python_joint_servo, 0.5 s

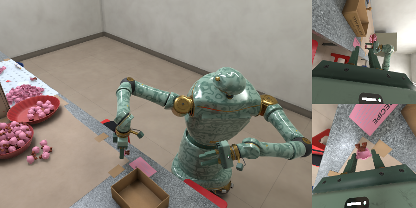R joints 77 115 -47 113 -112 105 -122, 406 -562 55, 5 -9 -99, 100 5 4, 43. L joints 113 12 -78 98 103 -33 73, 550 -199 150, 2 -96 -29, -31 -29 91, 28. Torso joints 51. Camera 1239 -470 945, -81 7 -58, 6 100 3
right.servo_j([1.342, 2.012, -0.826, 1.970, -1.950, 1.825, -2.124])
right.gripper.move(0.043)
left.servo_j([1.967, 0.209, -1.361, 1.707, 1.794, -0.582, 1.279])
left.gripper.move(0.028)
torso.move(0.051)

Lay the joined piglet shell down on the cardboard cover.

right.servo_j([1.320, 2.035, -0.972, 1.971, -2.072, 1.686, -2.063])
right.gripper.move(0.033)
left.servo_j([1.970, 0.210, -1.360, 1.708, 1.795, -0.584, 1.281])
